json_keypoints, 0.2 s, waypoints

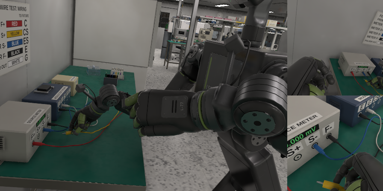R 538 -222 60, 46 27 -84, 19 -96 -21, 2, tips 18 34 106, 19 57 108, 7 45 63, -10 43 56, -22 42 51. L 420 205 334, -11 -81 -58, -98 19 -8, 14, tips 17 -27 107, 18 -67 108, 6 -44 74, -10 -40 66, -21 -39 60. Base. Camera 590 607 512, -34 -89 -31, -94 32 13
{"right": {"points": [482.9, -255.4, 161.3, 536.3, -212.1, 62.4, 540.5, -232.8, 57.9], "thumb": [17.7, 34.4, 105.8], "index": [18.8, 57.0, 107.9], "middle": [6.6, 44.8, 63.4], "ring": [-9.6, 42.7, 56.2], "little": [-21.9, 41.8, 51.2]}, "left": {"points": [433.1, 301.3, 404.0, 403.2, 207.8, 332.9, 436.2, 201.3, 335.7], "thumb": [17.3, -26.6, 106.7], "index": [17.7, -67.4, 107.6], "middle": [6.2, -43.5, 73.9], "ring": [-9.9, -40.3, 65.9], "little": [-21.4, -39.2, 59.9]}, "base": [0.0, 0.0, 0.000]}

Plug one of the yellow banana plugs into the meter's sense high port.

{"right": {"points": [504.6, -246.1, 159.8, 562.5, -210.6, 60.4, 563.3, -230.1, 55.9], "thumb": [18.4, 37.5, 104.9], "index": [19.5, 53.6, 105.9], "ring": [-9.7, 42.9, 56.1], "little": [-21.5, 41.4, 51.7]}, "left": {"points": [431.6, 301.3, 404.1, 403.0, 207.5, 332.9, 436.3, 201.4, 335.6], "thumb": [17.0, -25.8, 106.2], "index": [17.7, -67.5, 107.7], "middle": [6.9, -43.6, 74.2], "ring": [-10.0, -39.9, 65.9], "little": [-21.0, -39.2, 60.8]}, "base": [-0.2, -0.4, 0.000]}
